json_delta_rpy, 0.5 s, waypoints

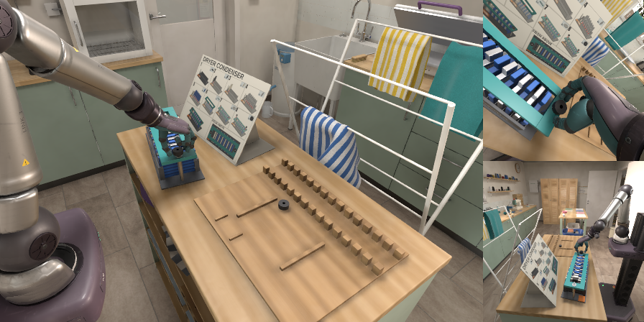R 414 284 130, -1 -1 -100, 99 10 -1, 40, tips 15 19 124, 23 74 126, 7 74 126, -10 41 66, -22 39 59. Base. Camera 257 -480 639, 35 72 -59, 90 -44 0

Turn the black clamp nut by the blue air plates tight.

{"arm": {"position": {"x": 0.6, "y": 0.0, "z": 0.5}, "rotation": {"roll": 0.2, "pitch": -0.3, "yaw": 43.4}, "thumb": {"thumb_x": 0.1, "thumb_y": -0.4, "thumb_z": 0.0}, "index": {"index_x": 0.0, "index_y": -0.1, "index_z": 0.0}, "middle": {"middle_x": -0.2, "middle_y": 0.3, "middle_z": -0.1}, "ring": {"ring_x": 0.0, "ring_y": 0.1, "ring_z": -0.2}, "little": {"little_x": 0.3, "little_y": 0.1, "little_z": 0.1}}, "base": {"forward": -0.1, "left": 0.1, "turn_left": 0.0}}
